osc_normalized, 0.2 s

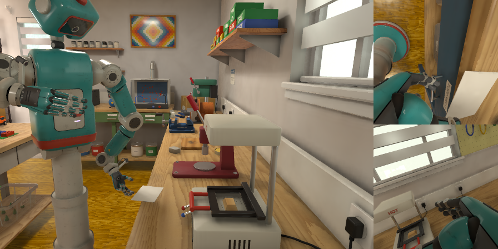R 344 -67 397, -8 95 -31, 99 10 4, 63, tips 10 -8 81, 14 69 82, 3 70 83, -8 70 80, -19 69 68. L 51 215 11, 97 25 -6, 6 1 100, 47, tips 10 -2 82, 15 -58 83, 5 -60 83, -6 -26 44, -14 -26 40. Camera 883 -236 459, -73 65 -20, 67 75 1

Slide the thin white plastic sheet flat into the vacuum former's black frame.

[0.000, 0.000, 0.000, 0.000, 0.000, 0.000, -1.00, 0.000, 0.000, 0.000, 0.000, 0.000, 0.000, 0.000, 0.000, 0.000, 0.000, 0.000, 0.000, 0.000, 0.000, 0.000, 0.042, 0.012, -0.047, 0.000, 0.000, 0.000, 0.10, 0.000, -0.035, -0.001, 0.000, 0.047, 0.001, 0.000, 0.050, 0.000, 0.000, 0.000, 0.000, 0.000, 0.000, 0.000]
